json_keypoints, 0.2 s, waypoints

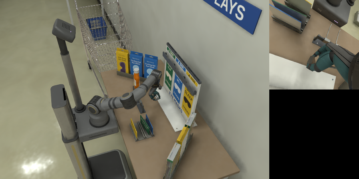R 510 7 118, 48 -24 -84, -81 25 -54, 15, tips 13 20 104, 13 56 106, 6 38 53. Base. Camera 10 -1111 1344, 21 70 -68, 95 -30 -3
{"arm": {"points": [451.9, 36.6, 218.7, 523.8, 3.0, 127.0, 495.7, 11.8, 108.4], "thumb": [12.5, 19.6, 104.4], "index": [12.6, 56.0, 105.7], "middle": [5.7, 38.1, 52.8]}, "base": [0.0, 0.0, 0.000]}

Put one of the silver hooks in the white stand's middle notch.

{"arm": {"points": [452.3, 32.5, 237.3, 524.1, 4.4, 144.8, 507.5, 5.2, 133.8], "thumb": [13.3, 27.5, 103.1], "index": [13.5, 48.8, 104.2], "middle": [5.7, 38.2, 52.8]}, "base": [-0.1, 0.1, 0.000]}
